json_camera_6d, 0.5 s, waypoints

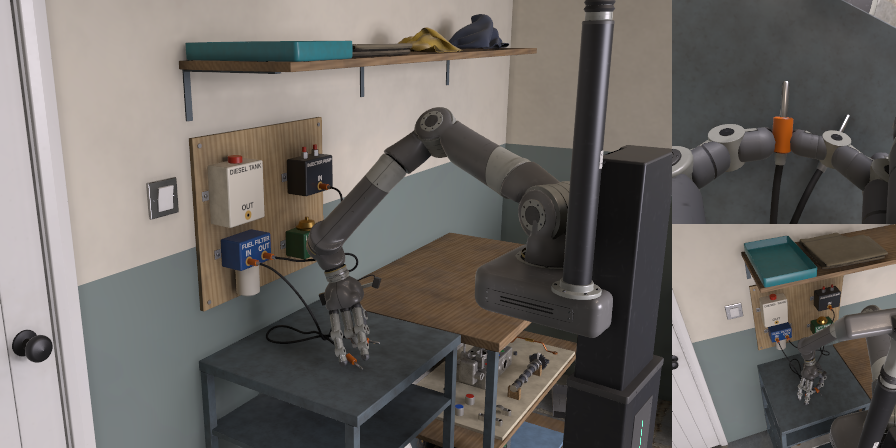R 66 303 1794, 34 93 10, -25 19 -95, 10, tips 0 -19 157, 30 104 173, 0 14 160, -30 97 175. Camera 1600, -1 -97 -26
{"arm": {"position": [0.066, 0.303, 1.794], "rotation": [0.907, -0.297, -0.298, -0.249, 0.193, -0.949], "gripper": 0.010, "thumb": [0.000, -0.019, 0.157], "index": [0.030, 0.104, 0.173], "middle": [0.000, 0.014, 0.160], "ring": [-0.030, 0.097, 0.175]}}

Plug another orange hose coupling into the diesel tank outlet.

{"arm": {"position": [0.065, 0.275, 1.785], "rotation": [0.913, -0.290, -0.288, -0.236, 0.200, -0.951], "gripper": 0.000, "thumb": [0.000, -0.013, 0.154], "index": [0.030, 0.107, 0.171], "middle": [0.000, 0.004, 0.154], "ring": [-0.030, 0.095, 0.176]}}
